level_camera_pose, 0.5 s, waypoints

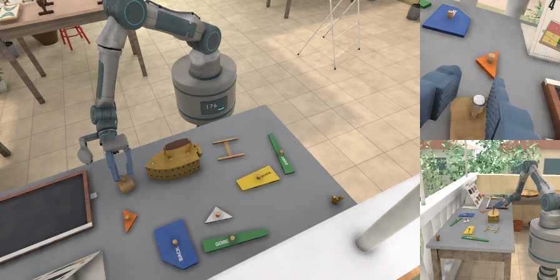R -353 717 468, 30 44 -84, -94 1 -33, 32. Base. Camera 793, -3 75 66, 100 4 0
R412679367530544416406501467032 B500500500

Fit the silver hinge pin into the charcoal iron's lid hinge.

R412681366530544416406501467000
